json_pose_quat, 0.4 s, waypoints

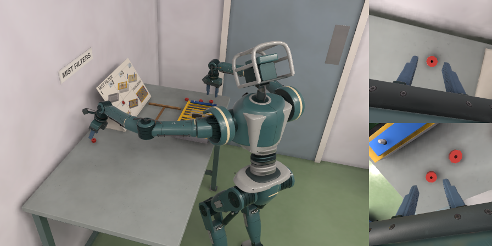R 611 -134 66, 0 -1 -100, 87 50 -1, 49. L 544 673 61, 30 32 -90, 71 -71 -1, 49. Base. Camera -978 972 1171, 71 -41 -57, -48 -88 2
{"right": {"position": [0.611, -0.134, 0.066], "rotation": [0.000, 0.501, 0.865, -0.003], "gripper": 0.049}, "left": {"position": [0.544, 0.673, 0.061], "rotation": [0.091, -0.900, -0.373, -0.204], "gripper": 0.049}, "base": [0.000, 0.000, 0.000]}

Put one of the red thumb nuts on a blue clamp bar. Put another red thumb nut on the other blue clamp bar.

{"right": {"position": [0.612, -0.131, 0.016], "rotation": [0.000, 0.478, 0.878, -0.004]}, "left": {"position": [0.552, 0.673, 0.017], "rotation": [0.080, -0.923, -0.316, -0.206]}}
